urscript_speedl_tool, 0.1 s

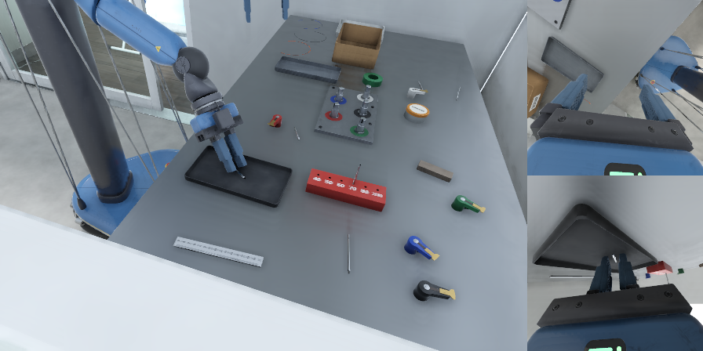R -33 475 524, 44 73 -52, 76 -1 65, 18. L 27 309 972, 10 99 -8, -99 9 -14, 94. Camera 497, 4 69 72, 100 -6 0

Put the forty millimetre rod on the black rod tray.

speedl(in_tool([-0.026, 0.003, -0.057, 0.00, 0.00, 0.00]), a=5) # right
rq_move(185) # right
speedl(in_tool([0.000, 0.000, 0.000, 0.00, 0.00, 0.00]), a=5) # left
rq_move(0) # left
